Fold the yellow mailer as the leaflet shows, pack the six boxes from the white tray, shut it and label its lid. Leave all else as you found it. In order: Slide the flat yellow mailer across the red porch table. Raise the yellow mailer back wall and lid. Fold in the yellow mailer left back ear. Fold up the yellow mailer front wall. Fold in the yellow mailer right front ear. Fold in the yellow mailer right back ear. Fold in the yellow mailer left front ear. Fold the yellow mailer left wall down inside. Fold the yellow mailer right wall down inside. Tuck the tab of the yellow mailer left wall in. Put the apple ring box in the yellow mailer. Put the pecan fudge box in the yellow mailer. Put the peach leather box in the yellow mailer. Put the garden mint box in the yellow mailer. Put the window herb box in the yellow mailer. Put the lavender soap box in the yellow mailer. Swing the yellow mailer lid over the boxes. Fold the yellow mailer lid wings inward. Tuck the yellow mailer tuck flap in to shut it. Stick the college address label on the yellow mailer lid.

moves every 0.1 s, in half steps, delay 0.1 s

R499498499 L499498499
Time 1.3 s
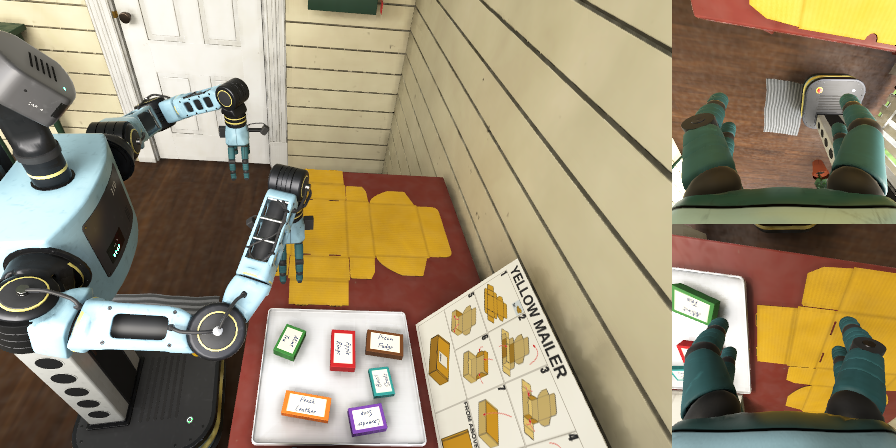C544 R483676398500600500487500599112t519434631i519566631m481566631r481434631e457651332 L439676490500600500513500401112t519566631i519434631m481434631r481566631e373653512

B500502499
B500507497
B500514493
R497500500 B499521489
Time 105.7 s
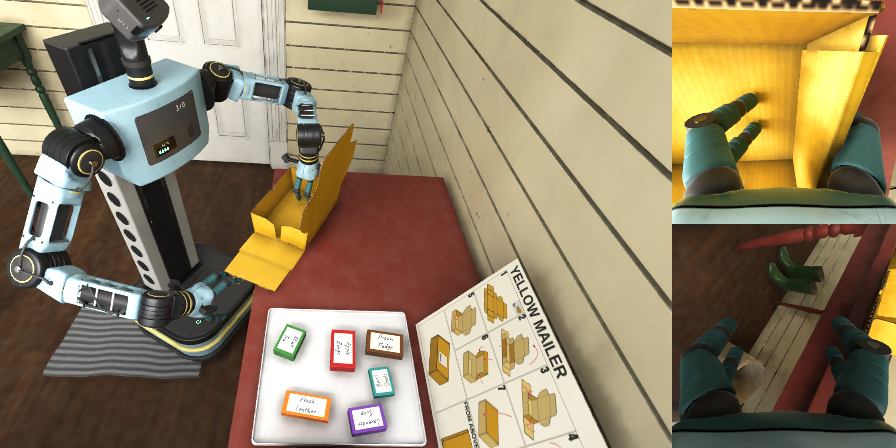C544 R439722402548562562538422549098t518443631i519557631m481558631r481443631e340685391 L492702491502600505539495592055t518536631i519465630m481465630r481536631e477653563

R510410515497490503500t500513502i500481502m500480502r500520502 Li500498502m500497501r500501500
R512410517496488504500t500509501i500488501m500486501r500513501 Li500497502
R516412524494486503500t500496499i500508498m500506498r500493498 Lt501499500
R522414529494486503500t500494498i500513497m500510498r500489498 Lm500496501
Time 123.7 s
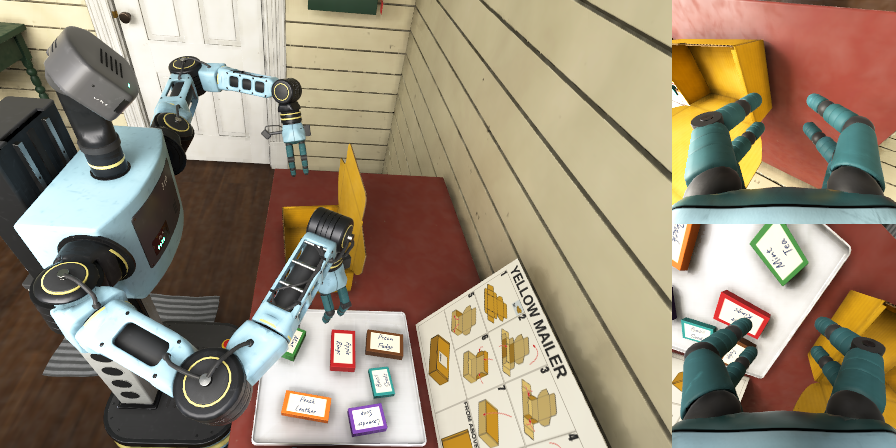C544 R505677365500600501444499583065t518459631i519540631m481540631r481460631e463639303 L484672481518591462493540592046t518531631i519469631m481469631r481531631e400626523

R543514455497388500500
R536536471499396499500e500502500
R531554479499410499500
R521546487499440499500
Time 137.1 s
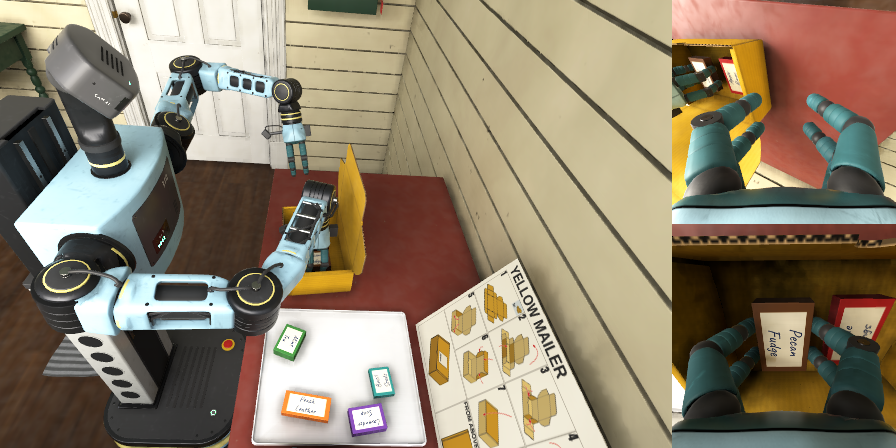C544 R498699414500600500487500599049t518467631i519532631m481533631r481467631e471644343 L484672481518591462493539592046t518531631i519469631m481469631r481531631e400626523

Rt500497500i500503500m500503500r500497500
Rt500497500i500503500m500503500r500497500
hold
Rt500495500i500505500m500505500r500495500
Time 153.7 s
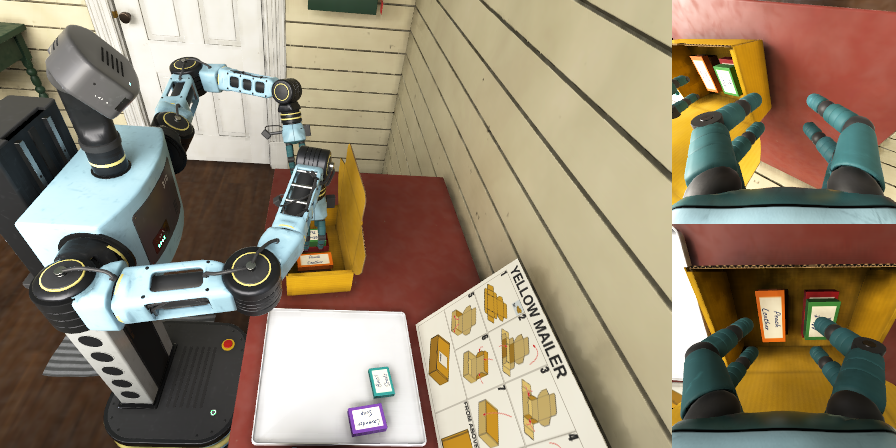C544 R496677415501600501487499599063t518460631i519539631m481539631r481461631e472633345 L484672481518591462493540592046t518531631i519469631m481469631r481531631e401627523

R522500320497480503500e480504346
R541502329497456503500
R564504340497430503500
R581506353496408502500
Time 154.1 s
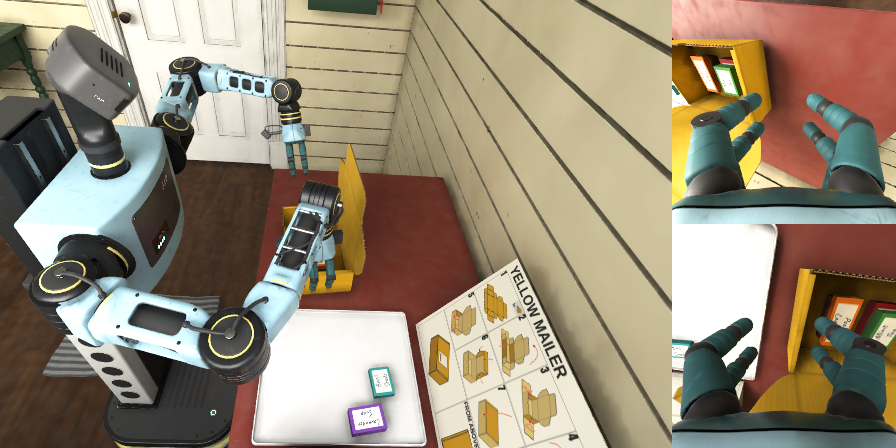C544 R501677384501600501471499596063t518460631i519540631m481540631r481460631e469635318 L484672481518591462493540592046t518531631i519469631m481469631r481531631e400627523

R591508363497398500500
R593508370497394500500
R593508370499392499500
R593508370499392499500
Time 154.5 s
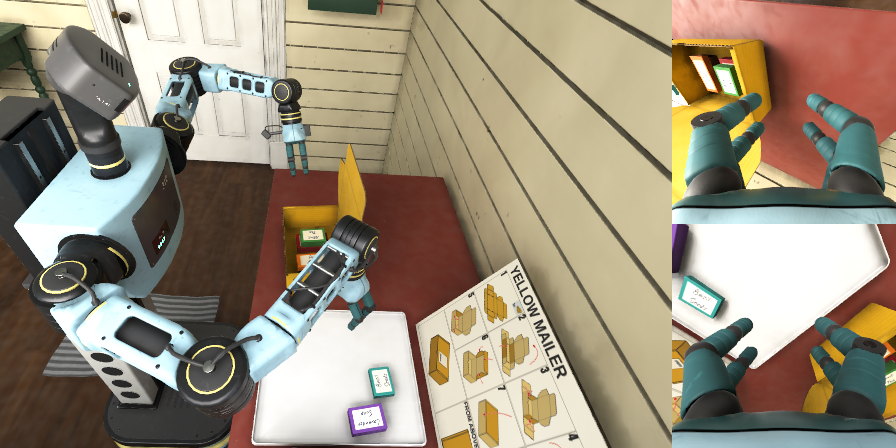C544 R516678361499600501422499562063t518460631i519540631m481540631r481460631e465635306 L484672481518591462493540592046t518531631i519469631m481469631r481531631e400627523

R593512373500394497500e498492496
R586530383498402496500e506494506
R574548399498416496500e506508514
R546544431497444497500e506514514
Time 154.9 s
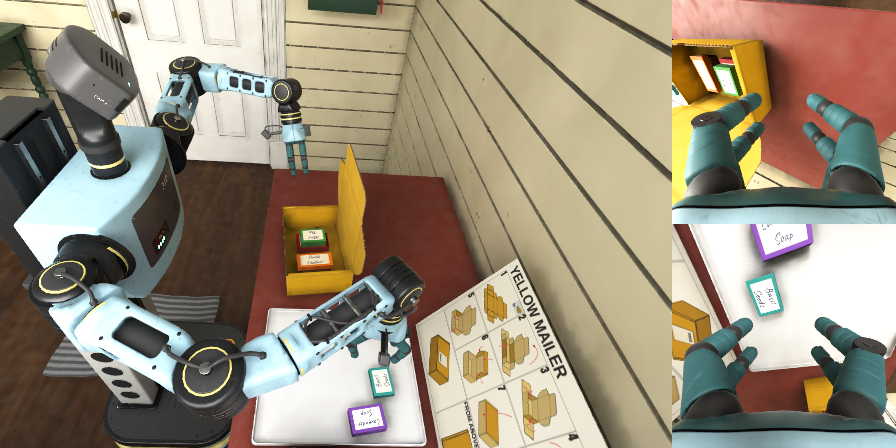C544 R532681340499600501400499505063t518460631i519540631m481540631r481460631e464634305 L484672481518591462493539592046t518531631i519469631m481469631r481531631e400626523

Re502508507
R505510486497490497500
hold
hold
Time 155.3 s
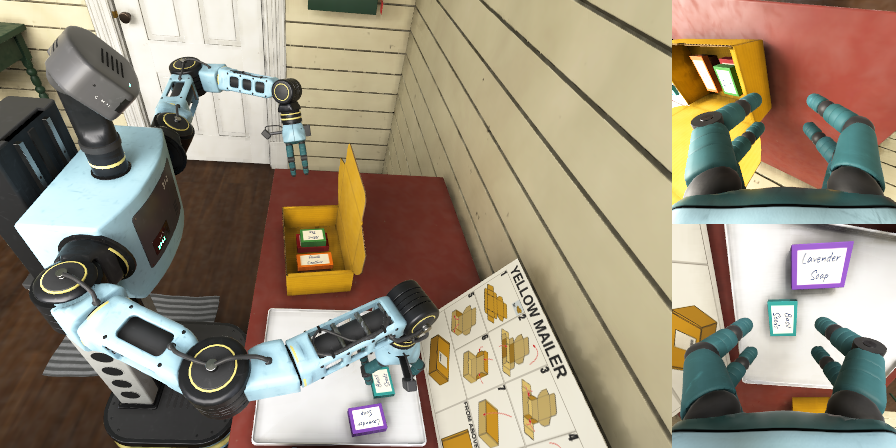C544 R536686334499600500401499487063t518460631i519540631m481540631r481460631e465636306 L484672481518591462493539592046t518531631i519469631m481469631r481531631e400627523

R501540499500498500500
R503576500500496500500t500501500i500498500m500498500r500502500
R501590501t500505500i500493500m500493500r500507500
R500578500i500495500m500495500r500505500
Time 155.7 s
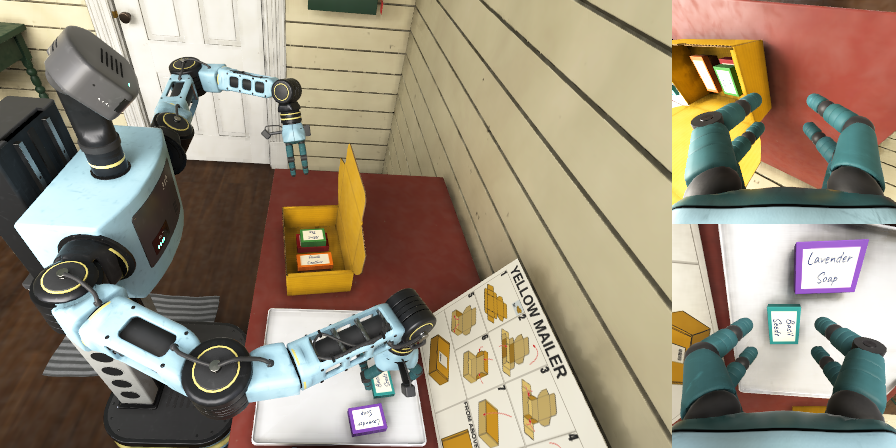C544 R537694334499600500401499486062t518461631i519539631m481540631r481461631e465638307 L484672481518591462493539592046t518531631i519469631m481469631r481531631e400627523

R497548500t500506500i500492500m500492500r500508500
R496522499t500504500i500496500m500496500r500504500
Rt500504500i500494500m500494500r500506500
Rt500509499i500486498m500486498r500514498
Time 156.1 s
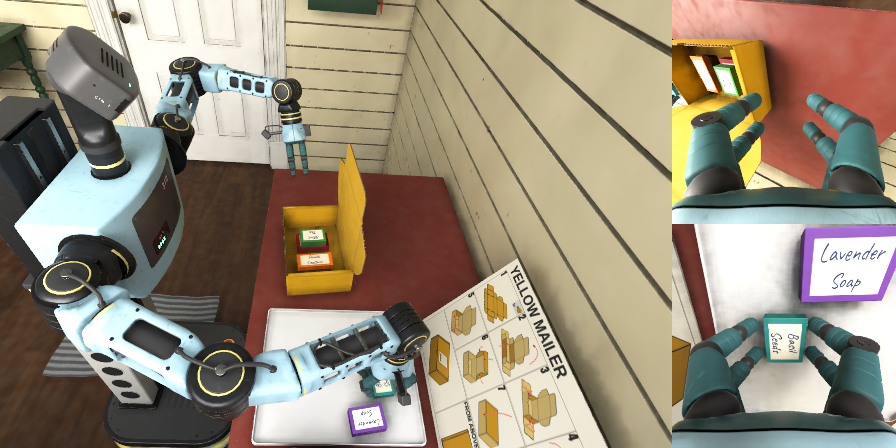C544 R537702334499600500401499485049t518467631i519532631m481532631r481468631e465643308 L484672481518591462493539592046t518531631i519469631m481469631r481531631e400627523

R499500499t500503500i500496500m500496500r500504500
Rt500500501i500500501m500500501r500500501
Rt500503500i500495499m500495499r500506499
Rt500507499i500488498m500488498r500512498
Rt500510498i500485496m500484496r500516496
Rt500510498i500484496m500483496r500517496
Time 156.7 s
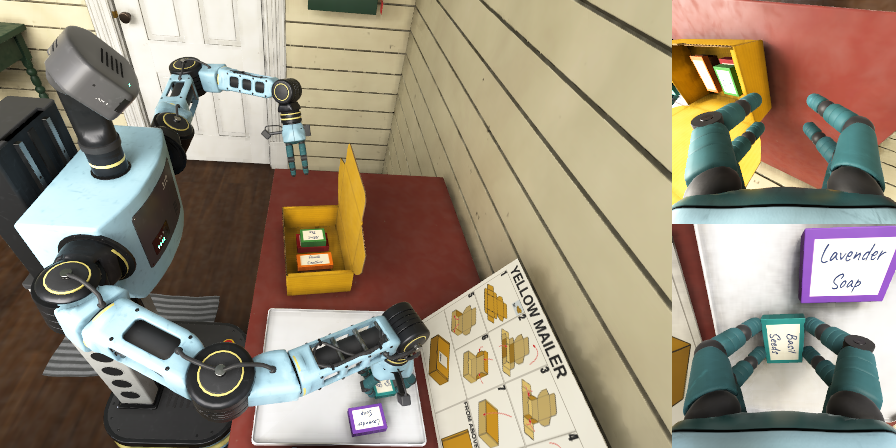C544 R537702334500600500401500485040t518471631i519527631m481528631r481472631e465643308 L484672481518591462493539592046t518531631i519469631m481469631r481531631e400627523

Rt500515496i500477493m500477493r500524493
R499494499i500476492m500476492r500524492
R499462499r500524492
R496424502501502499500m500476492
R485386513501512499500
R470370532500528500500e498446490
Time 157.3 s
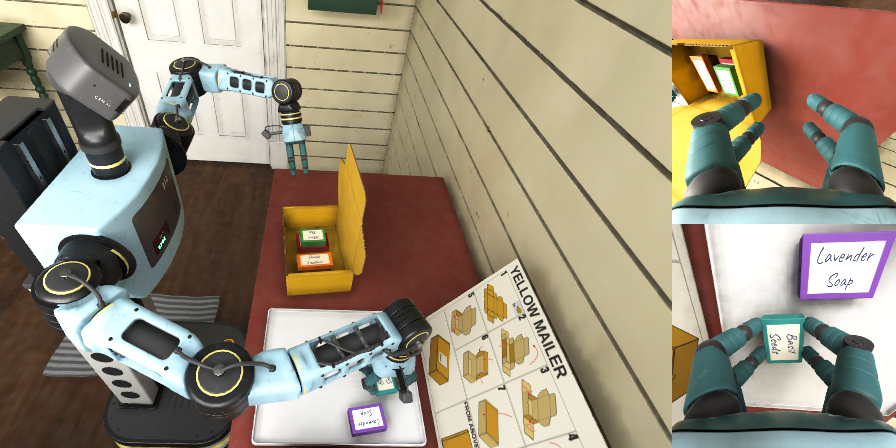C544 R537696334500600500401500485038t518472630i519527631m481527631r481473631e465641307 L484672481518591462493539592046t518531631i519469631m481469631r481531631e400627523

R445398567500558500500e497458492
R422438597499586501500e494476492
R406474617500604503500
R400486623501610501500
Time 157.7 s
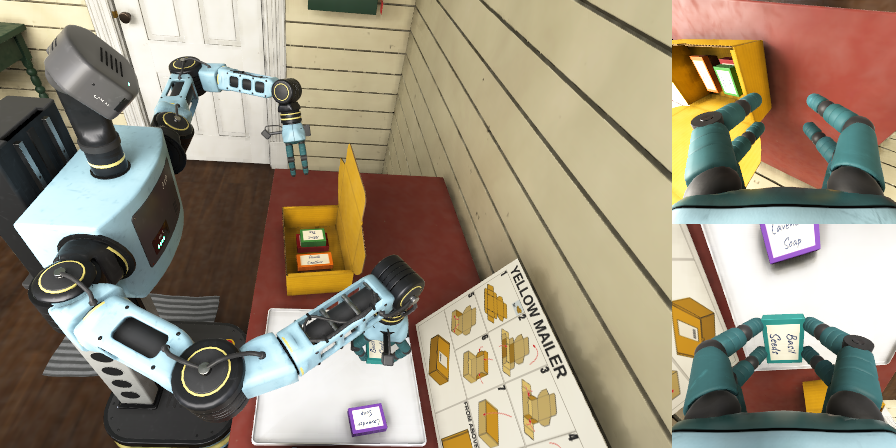C544 R529679344501600500401501515038t518472630i519527631m481527631r481473631e464634304 L484672481518591462493539592046t518531631i519469631m481469631r481531631e400626523

R399492624503612503500
R397494626503612503500
R397496629503612503500
R400496634503606503500e527498564
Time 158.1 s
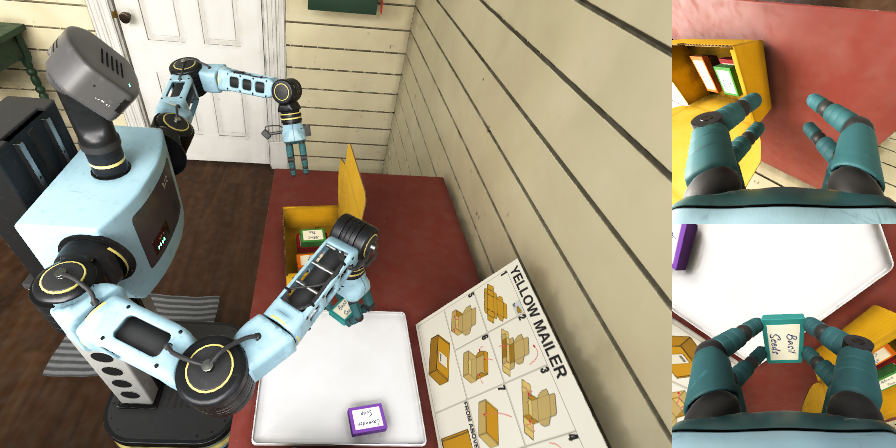C544 R513677366501600499431501573038t518472630i519527631m481527631r481473631e465635307 L484672481518591462493539592046t518531631i519469631m481469631r481531631e400627523

R416496647503588503500
R434496657501564501500
R454498668501538501500
R471498665
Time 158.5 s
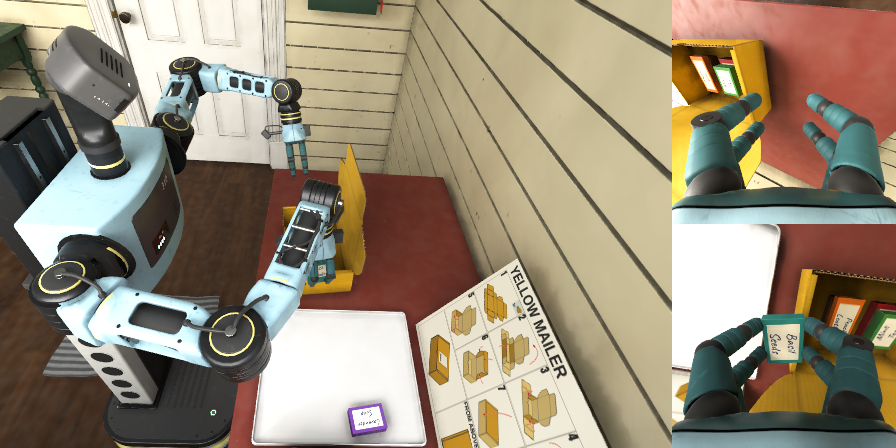C544 R498676391501600499479501598038t518472630i519527631m481527631r481473631e470634321 L484672481518591462493539592046t518531631i519469631m481469631r481531631e400627523

R482500618
R490500560
hold
hold
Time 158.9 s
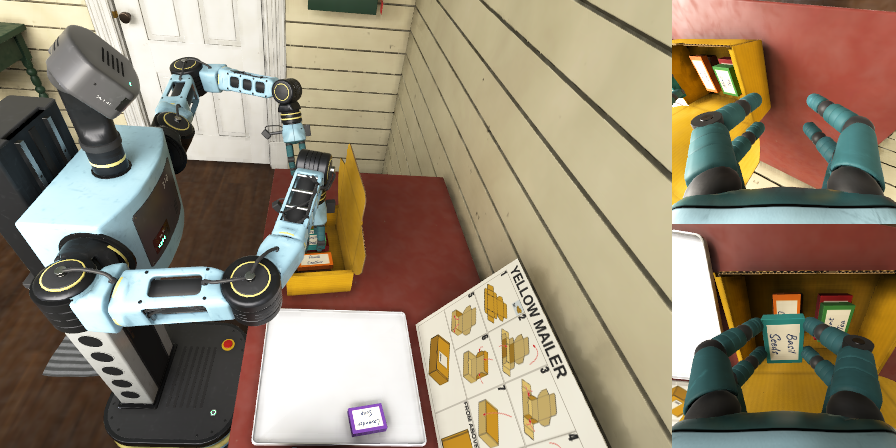C544 R495676412500600499487501599038t518472630i519527631m481527631r481473631e472633341 L484672482518591462493540592046t518531631i519469631m481469631r481531631e401627523

hold
R511538503
R523576505e499530510
R521592504e499536510
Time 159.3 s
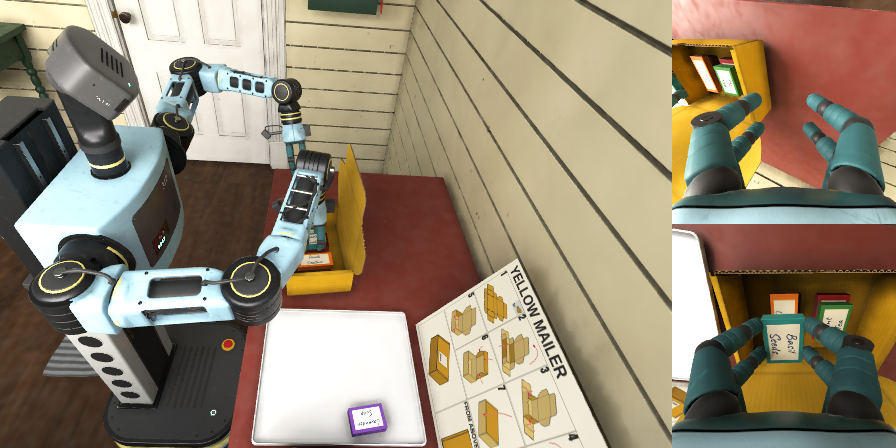C544 R495678413500600500487500599038t518472630i519527631m481527631r481473631e472634341 L484672481518591462493539592046t518531631i519469631m481469631r481531631e400627523

R511582500t500511498i500482495m500481495r500518495e499530504
R501554499t500504500i500494499m500494499r500506499
Rt500499500i500501500m500501500r500499500
Rt500497500i500503500m500503500r500497500
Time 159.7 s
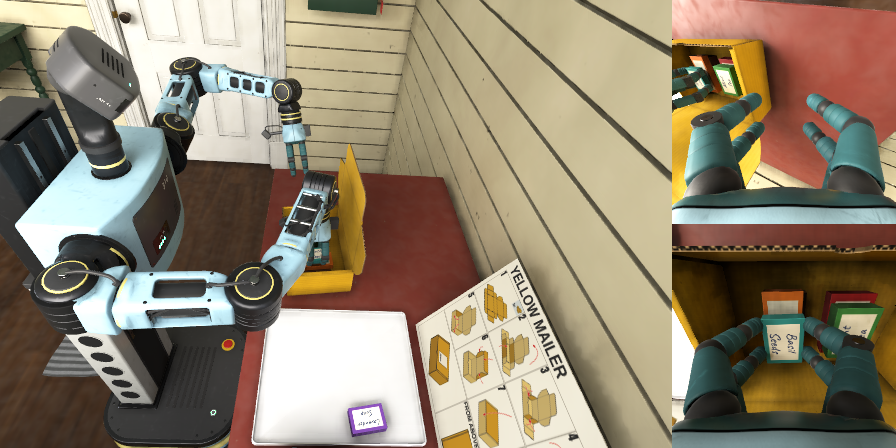C544 R498692414500600500487500599039t518471631i519527631m481528631r481472631e472640342 L484672481518591462493539592046t518531631i519469631m481469631r481531631e400627523

Ri500503500m500503500
hold
Rt500496500i500505500m500505500r500495500
Ri500505500r500495500
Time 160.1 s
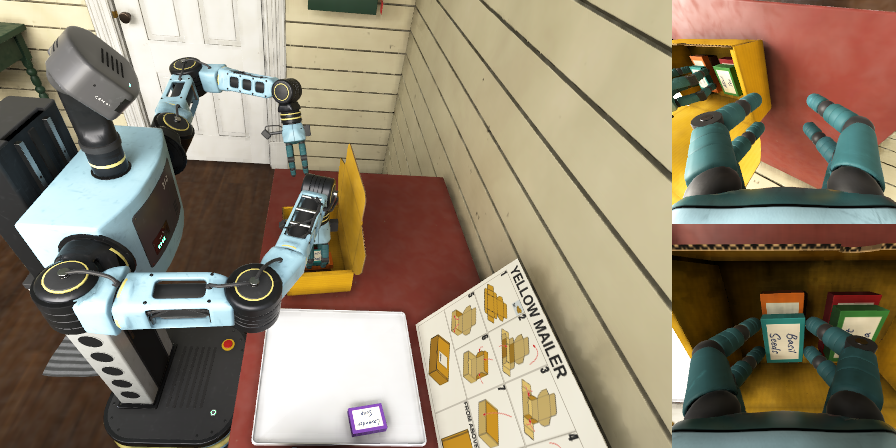C544 R498693414500600500487500599046t518469631i519530631m481531631r481470631e472640342 L484672481518591462493540592046t518531631i519469631m481469631r481531631e400627523

hold
Rt500498500i500503500r500497500
R497494497
R494470497m500501500
R491440497
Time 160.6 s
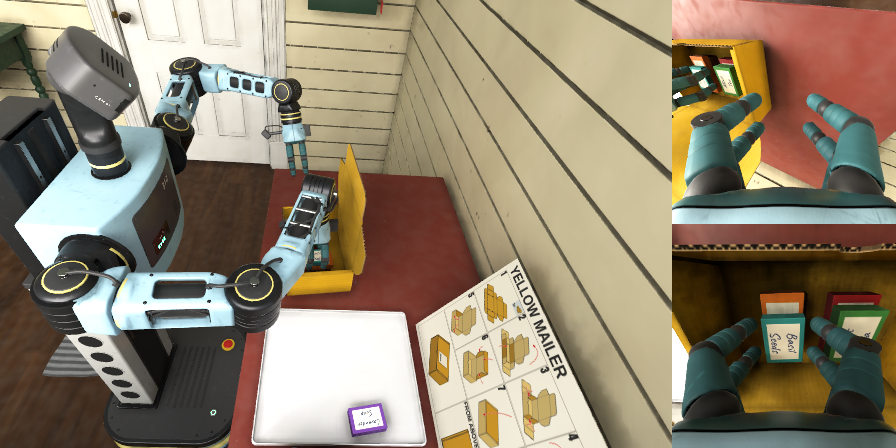C544 R498693414500600500487500599054t518465631i519535631m481535631r481465631e472640342 L484672481518591462493540592046t518531631i519469631m481469631r481531631e400627523

R484420496
R481418485t500494500i500506500m500506500r500494500
R487440435t500491500i500509500m500509500r500491500
R498468380t500495500i500505500m500505500r500495500
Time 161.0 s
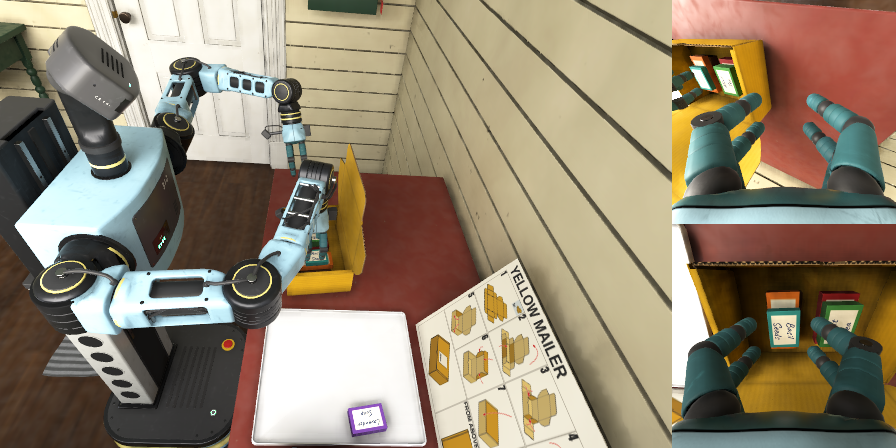C544 R496681413500600500487500599057t518463631i519537631m481537631r481463631e472635341 L484672481518591462493540592046t518531631i519469631m481469631r481531631e400627523

R511488337499488501500t500490500i500511500m500511500r500489500e486502360
R522496323499472501500t500495500i500506500m500506500r500494500e471504354
R538502324499446501500t500492500i500509500m500509500r500492500e461504367
R552504329499424501500i500505500m500505500r500495500e454504382
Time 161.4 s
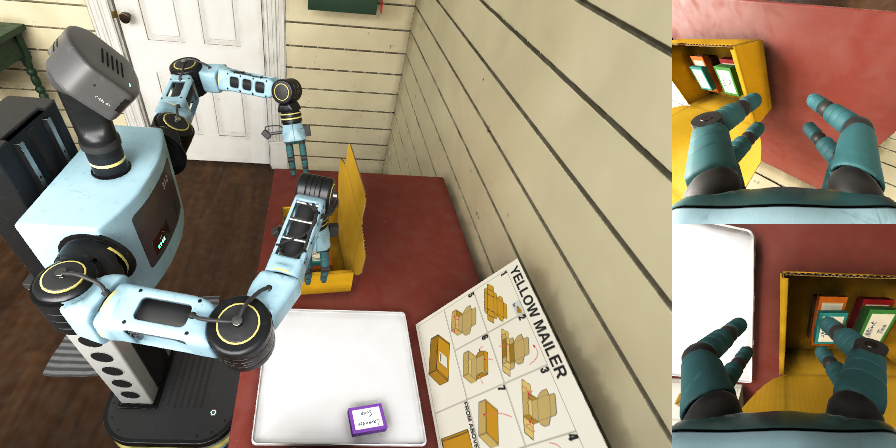C544 R498677390501600501480499598078t518453631i519547631m481547631r481453631e470635319 L484672481518591462493540592046t518531631i519469631m481469631r481531631e400627523

R562506333499408501500
R568506333497400500500
R570508333497398500500
R570508333497396500500
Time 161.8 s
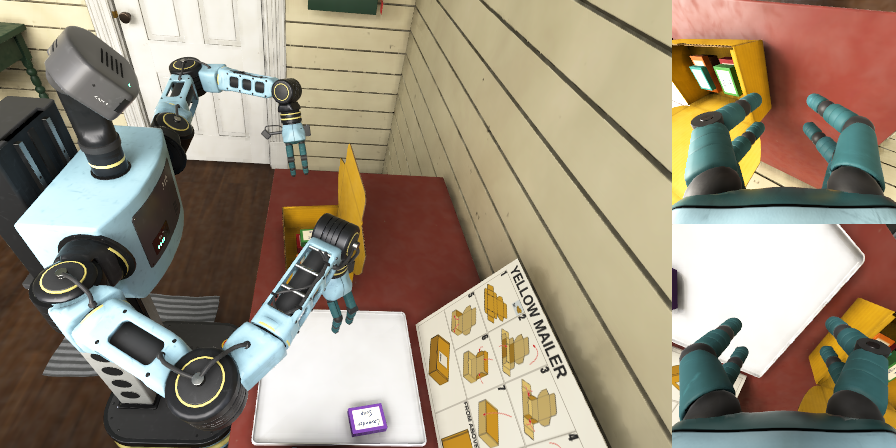C544 R508678361500600501436499576087t518448631i519551631m481551631r481449631e462636300 L484672481518591462493540592046t518531631i519469631m481469631r481531631e400627523

R570508333499396499500
R569510334497396497500e477494470
R562530347497406497500e481500479
R553548368497420497500e494504492
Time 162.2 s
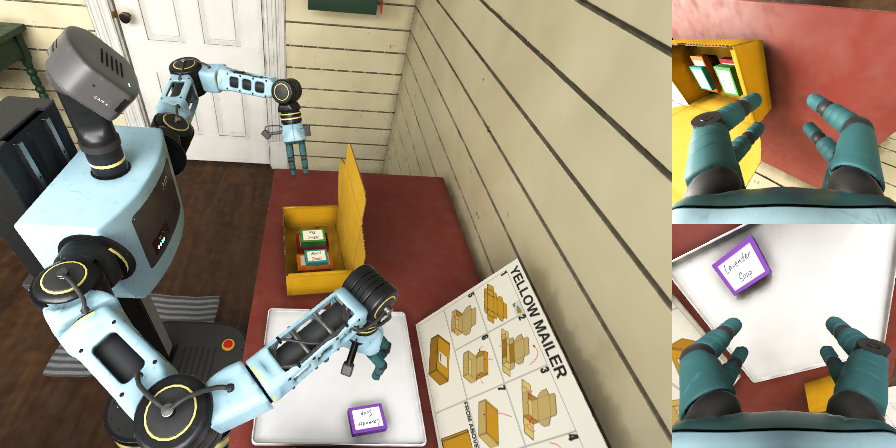C544 R520679333499600501403499524087t518448631i519551631m481551631r481449631e456636292 L484672481518591462493540592046t518531631i519469631m481469631r481531631e400627523

R533544413497448497500e496510496
R516526457497472497500
R504510484
hold
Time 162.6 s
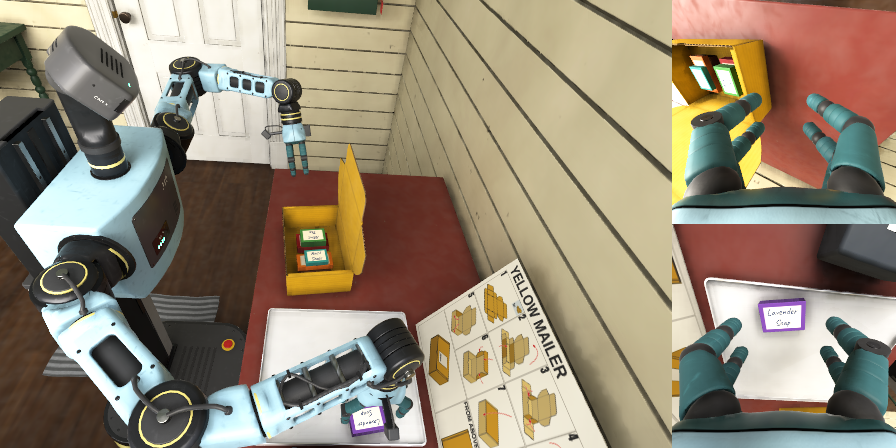C544 R527686316499600501401499488087t518448631i519552631m481551631r481449631e455637291 L484672481518591462493539592046t518531631i519469631m481469631r481531631e400627523

R499500499
R499506499t500499500i500501500m500501500r500499500
R500538497500494500500
R501574496500488500500t500501500i500499500m500499500r500501500
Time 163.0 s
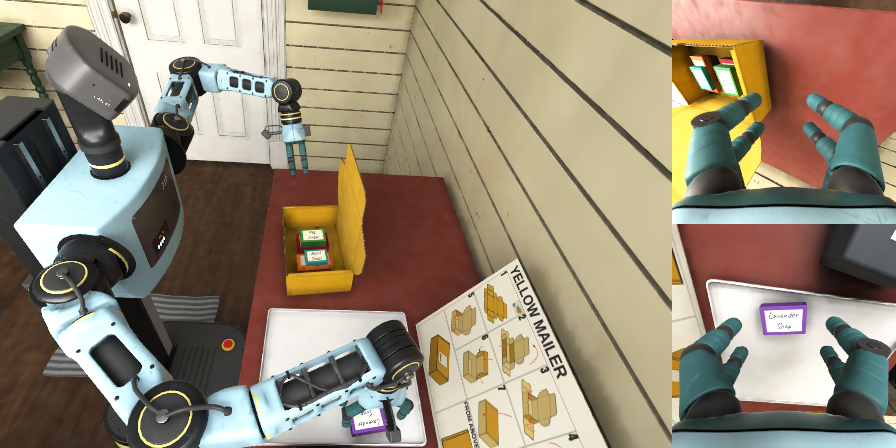C544 R527686315500600500401500487087t518448631i519552631m481551631r481448631e455637291 L484672481518591462493539592046t518531631i519469631m481469631r481531631e400627523

R500588494t500506501i500493501m500492501r500507501
R498576496t500505500i500496500m500496500r500504500
R497548497i500496500m500497500r500504500
Rt500504500i500494500m500494500r500506500
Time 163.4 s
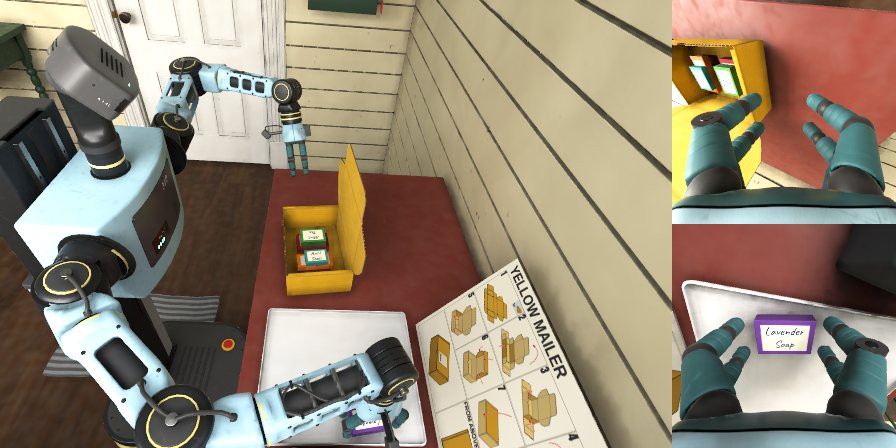C544 R528699315500600500402500481080t518452631i519548632m481547632r481452632e455642292 L484672481518591462493539592046t518531631i519469631m481469631r481531631e400627523

Rt500501500i500499500m500500499r500501500
Rt500505500i500494500m500493500r500506500
Rt500502500i500499500m500499500r500501500
Rt500506500i500492500m500491500r500508500
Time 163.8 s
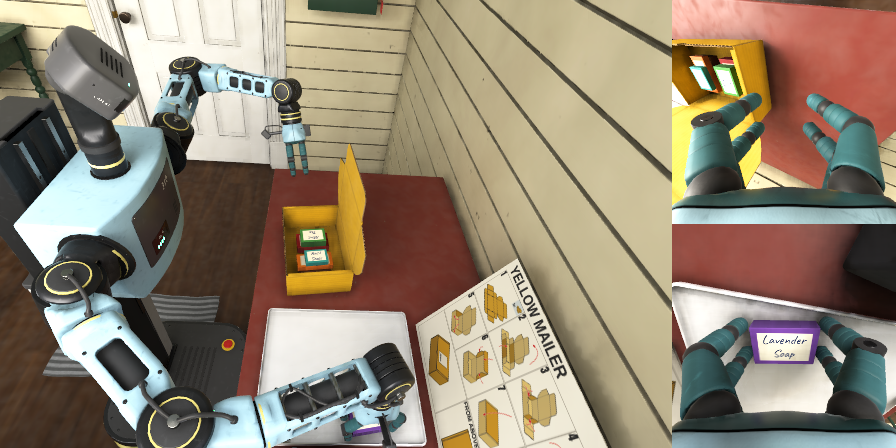C544 R528702315500600500402500481071t518456631i519544632m481543631r481456632e454643292 L484672481518591462493539592046t518531631i519469631m481469631r481531631e400627523

Rt500499500i500501500m500501500r500499500
Rt500502500m500501500
Rt500505499i500493499m500492499r500507499
Rt500512499i500483498m500482498r500517498
Rt500517498i500474496m500473496r500526496
Rt500515498m500475496r500524496
Rt500515498
R499492499i500477497r500523497
R499462499t500514499i500478497m500477497r500522497
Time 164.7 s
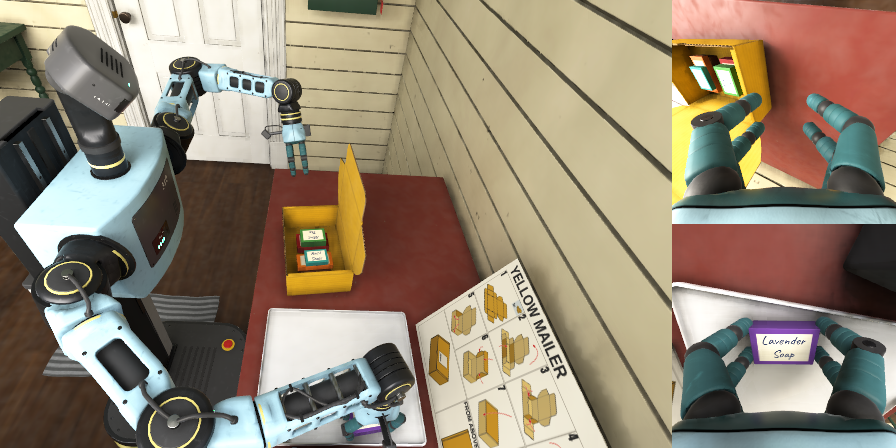C544 R528702315500600500402500481064t518460631i519541631m481540631r481459631e454643292 L484672481518591462493539592046t518531631i519469631m481469631r481531631e400627523

R497426503t500513499i500479497m500478497r500521497
R492388517500510500500t500512499m500479497r500520498
R481370537500524500500i500480498e507450501
R464396579500552500500
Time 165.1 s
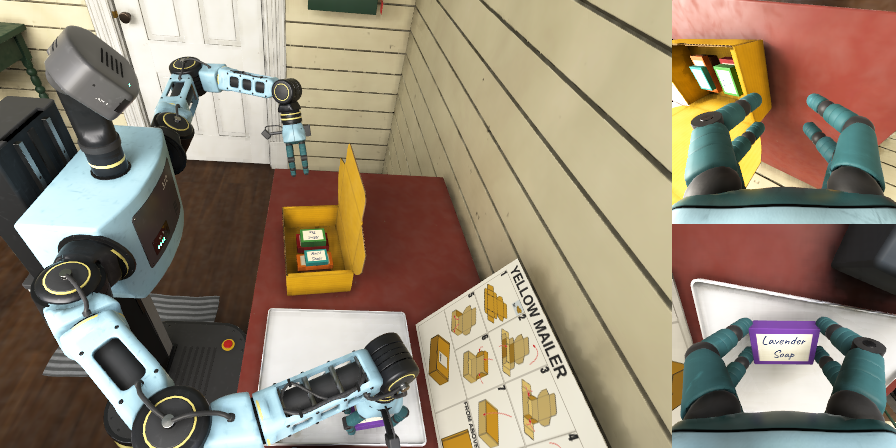C544 R527692315500600500401500483064t518460631i519541631m481540631r481459631e454640291 L484672481518591462493539592046t518531631i519469631m481469631r481531631e400627523

R445436619501578501500
R433472646501596501500
R426486656501602501500
R427492659501604501500e532498542
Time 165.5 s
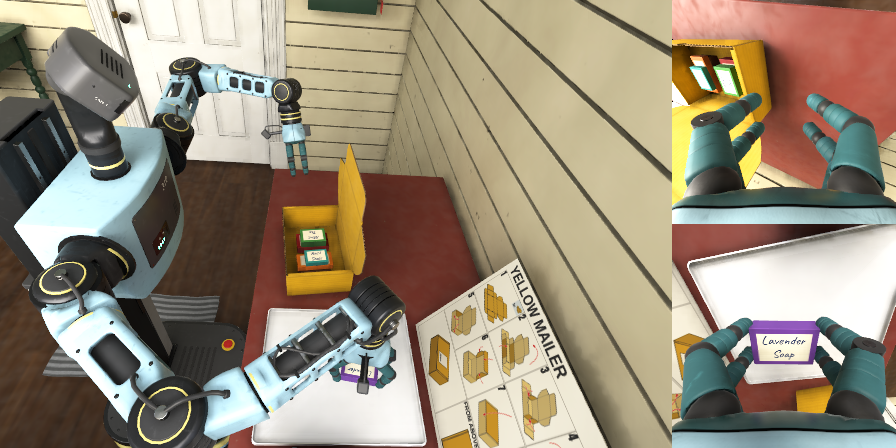C544 R520678333501600500403501522064t518460631i519541631m481540631r481459631e456635292 L484672481518591462493539592046t518531631i519469631m481469631r481531631e400627523

R425494660501606501500
R425494660503606503500
R425494660503604503500
R431494663501596501500
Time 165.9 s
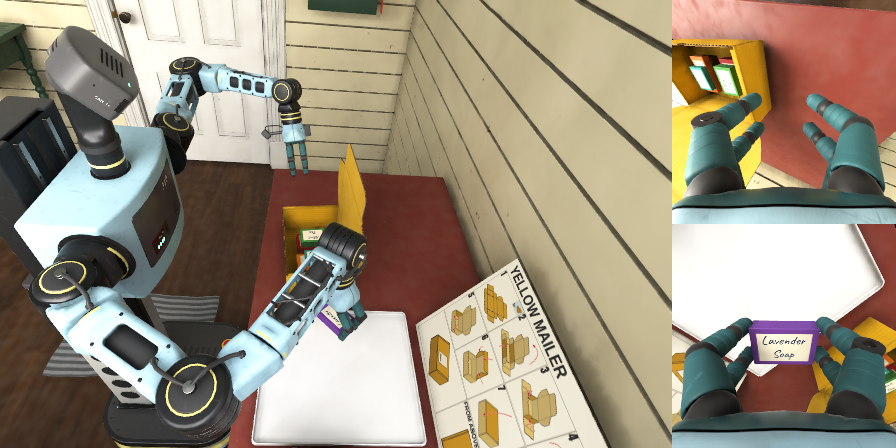C544 R508677361501600499435501576064t518460631i519541631m481540631r481459631e462635301 L484672481518591462493539592046t518531631i519469631m481469631r481531631e400627523

R437496666503582500500e545494612
R448496668503558500500e537492629
R461498669503536500500e529490644
R469498672503518500500e517490654
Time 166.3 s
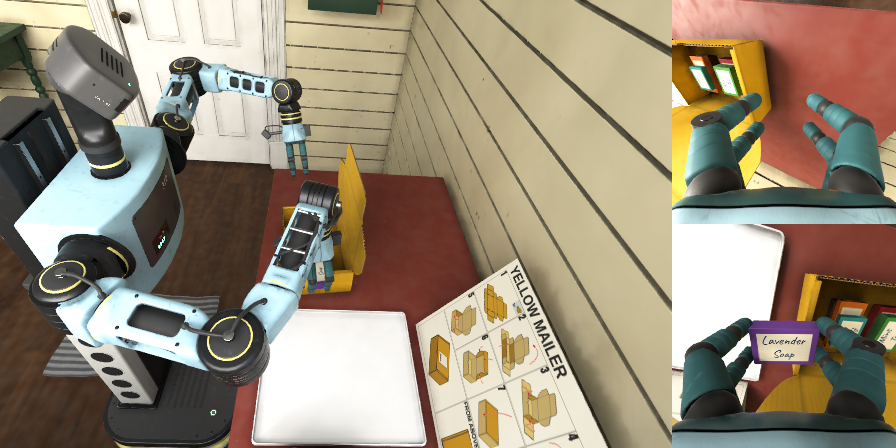C544 R498676389500600499479501598064t518460631i519541631m481540631r481459631e470634320 L484672481518591462493539592046t518531631i519469631m481469631r481531631e400627523

R475498675e500488660
R478498675e482486667
R479500665e465488665
R485500615
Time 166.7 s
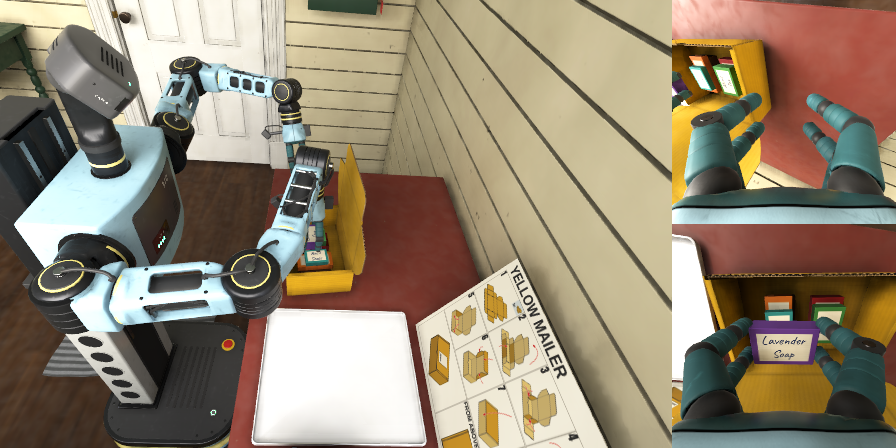C544 R494676419499600499487501599064t518460631i519541631m481540631r481459631e471632348 L484672481518591462493539592046t518531631i519469631m481469631r481531631e400627523

R489500558
hold
hold
hold
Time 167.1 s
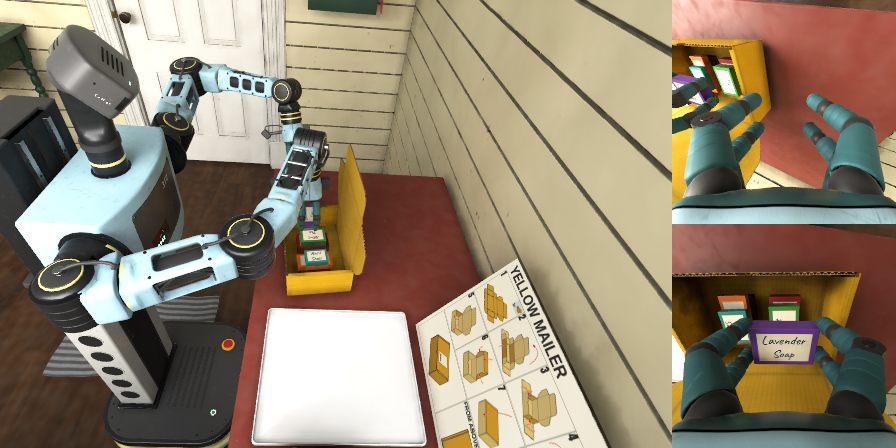C544 R492676434500600499487501599064t518460631i519541631m481540631r481459631e467631362 L484672481518591462493539592046t518531631i519469631m481469631r481531631e401627523

R511532503
R523566505
R523582502
R514572500t500509500i500485499m500484499r500515499
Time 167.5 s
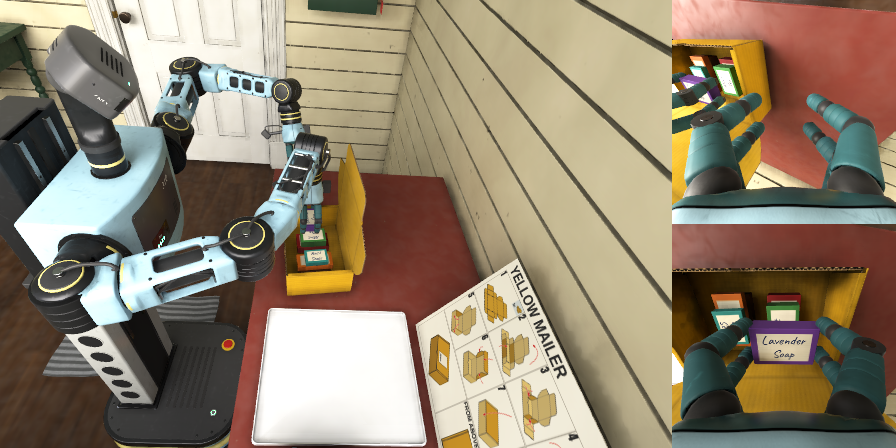C544 R494681435500600500487500599064t518460631i519541631m481540631r481459631e467633363 L484672481518591462493540592046t518531631i519469631m481469631r481531631e400627523

R503546497t500503500i500495500m500495500r500505500
Rt500499500i500501500m500501500r500499500
Rt500497500i500503500m500503500r500497500
Rt500496500i500503500m500503500r500496500
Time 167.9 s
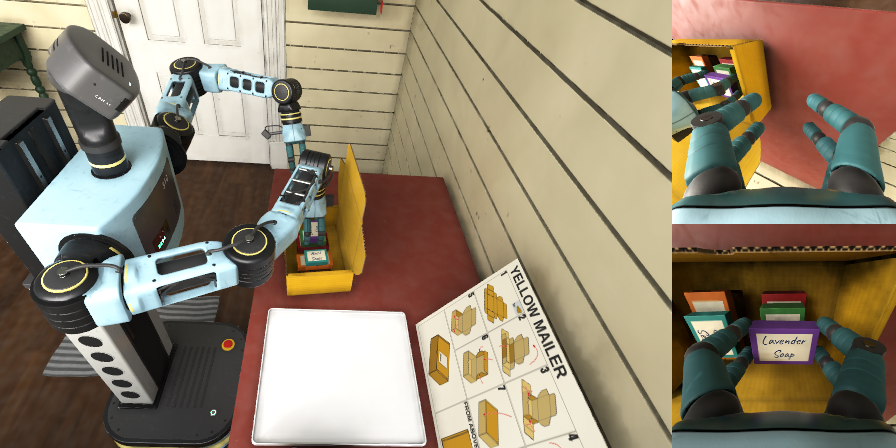C544 R496691435500600500487500599067t518459631i519542631m481541631r481458631e467638364 L484672481518591462493539592046t518531631i519469631m481469631r481531631e400627523

hold
Rt500495500i500505500m500505500r500495500
R499498499i500504500r500497500
hold
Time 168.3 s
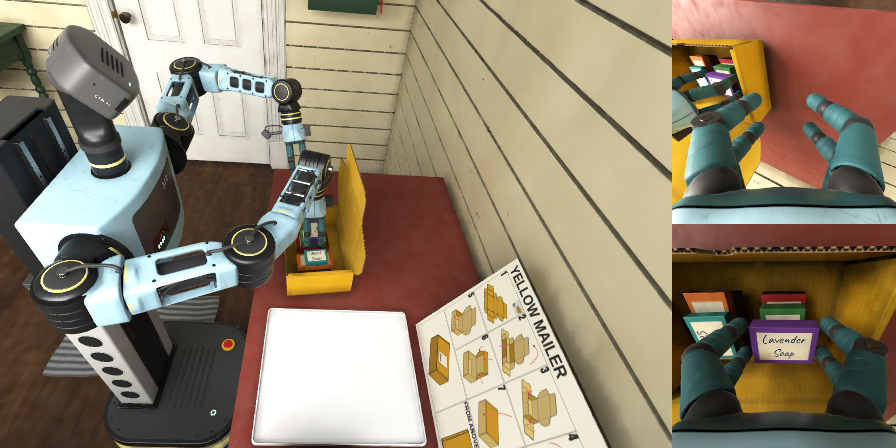C544 R496691435500600500487500599076t518454631i519546631m481545631r481454631e467638364 L484672481518591462493540592046t518531631i519469631m481469631r481531631e400627523

hold
R497490497
R487448496
R477406495e503452497
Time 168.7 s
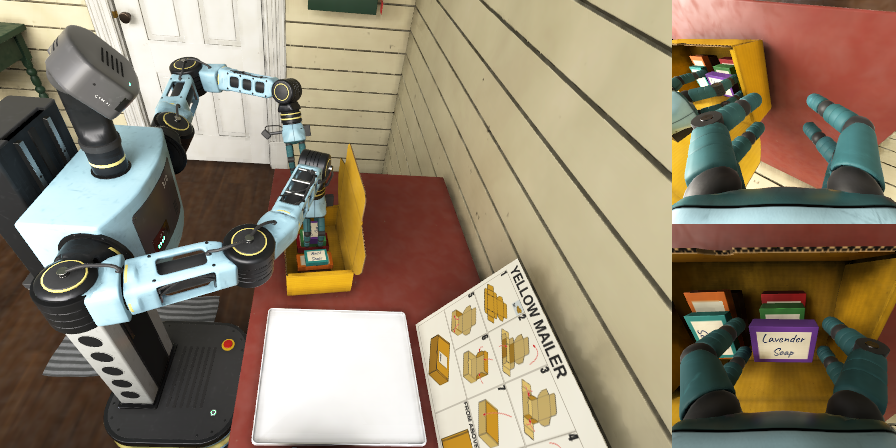C544 R496690435500600500487500599079t518452631i519548631m481547631r481453631e467638364 L484672481518591462493540592046t518531631i519469631m481469631r481531631e400627523

R477414495
hold
hold
hold
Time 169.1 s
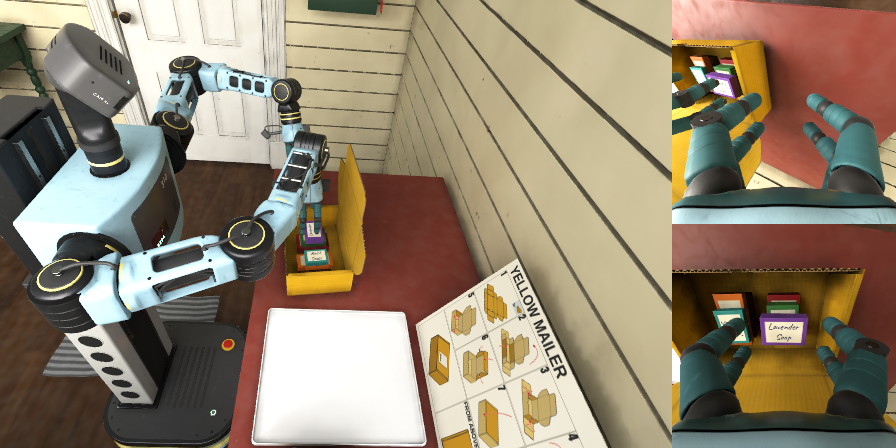C544 R493678435501600500487500599079t518452631i519548631m481547631r481453631e467632362 L484672481518591462493540592046t518531631i519469631m481469631r481531631e400626523

hold
R497496497
R497490497 L497490497
R497476497e499478504 L497476497e500482500
